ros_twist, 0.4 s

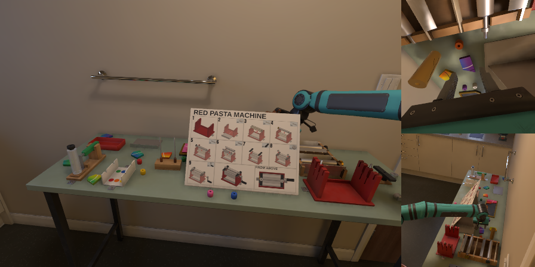R 810 155 925, 17 27 -95, -93 37 -6, 51. Base. Camera 119 751 1343, 87 -28 -41, -29 -96 3

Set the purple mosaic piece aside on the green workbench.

twist: {linear: {x: 0.037, y: 0.069, z: -0.063}, angular: {x: 0.11, y: 0.07, z: 0.37}}
gripper: {position: 0.051}
cmd_vel: {linear: {x: 0.000, y: 0.000}, angular: {z: 0.000}}
